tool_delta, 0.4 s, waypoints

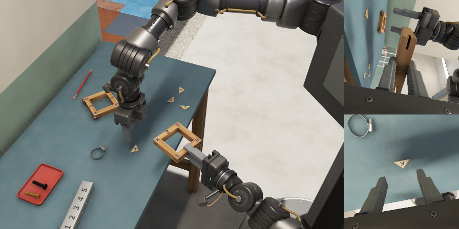R -116 920 804, 0 100 -1, 40 1 92, 50. L 54 889 699, -69 0 72, 0 -100 0, 19. Camera 1014, 1 73 69, 100 -1 0

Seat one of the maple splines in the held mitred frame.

R499501584498500502500 L499500501500500500481
